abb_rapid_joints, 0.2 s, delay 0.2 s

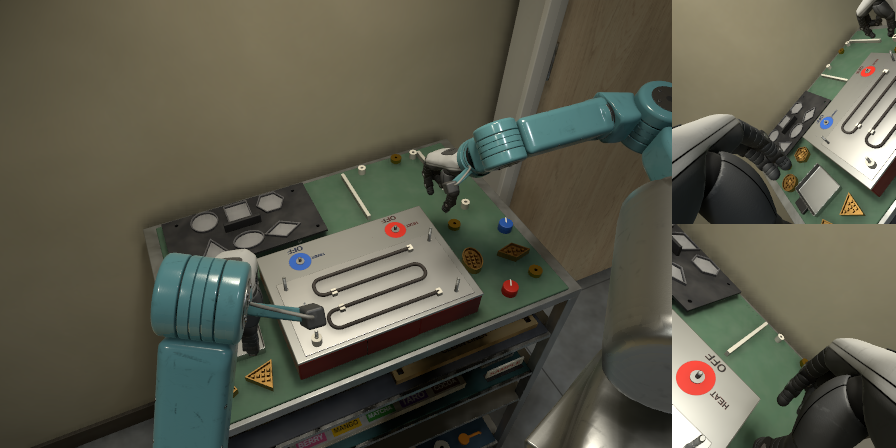R joints 119 43 -94 113 65 -88 85, 570 -190 959, 0 0 -100, 96 -27 0, 22, tips 15 21 124, 15 73 125, 6 43 74. L joints 99 49 -25 104 87 -115 17, 483 284 1141, 1 0 -100, -85 53 -1, 59, tips 15 -10 124, 21 -84 126, 4 -84 125. Torso joints 186. Base. Camera 141 434 1683, 52 -44 -73, -67 -74 -3
T_ROB_R: MoveAbsJ [118.7,43.4,-94.1,112.6,65.1,-87.6,84.7], vmax, fine, tool0;
T_ROB_R: g_MoveTo 21.8;
T_ROB_R: Set_thumb [15.5,21.2,124.4];
T_ROB_R: Set_index [15.0,72.6,125.1];
T_ROB_R: Set_middle [6.4,43.4,74.1];
T_ROB_L: MoveAbsJ [99.1,48.8,-25.2,103.6,87.2,-114.9,16.6], vmax, fine, tool0;
T_ROB_L: g_MoveTo 59.5;
T_ROB_L: Set_thumb [14.8,-9.8,124.4];
T_ROB_L: Set_index [21.1,-84.2,125.6];
T_ROB_L: Set_middle [4.2,-84.4,125.2];
Set_torso [186.0];
Set_base [0.0,0.0,0.0];

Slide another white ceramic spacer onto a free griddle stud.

T_ROB_R: MoveAbsJ [117.9,53.7,-94.3,109.4,63.0,-88.8,82.2], vmax, fine, tool0;
T_ROB_R: g_MoveTo 21.7;
T_ROB_R: Set_thumb [15.5,20.8,124.4];
T_ROB_R: Set_index [15.0,72.5,125.1];
T_ROB_R: Set_middle [6.4,43.5,74.4];
T_ROB_L: MoveAbsJ [99.3,48.7,-25.2,103.5,87.2,-115.1,16.6], vmax, fine, tool0;
T_ROB_L: g_MoveTo 59.7;
T_ROB_L: Set_thumb [14.8,-9.7,124.4];
T_ROB_L: Set_index [21.1,-84.6,125.8];
T_ROB_L: Set_middle [4.2,-83.9,125.4];
Set_base [-0.1,0.0,0.0];
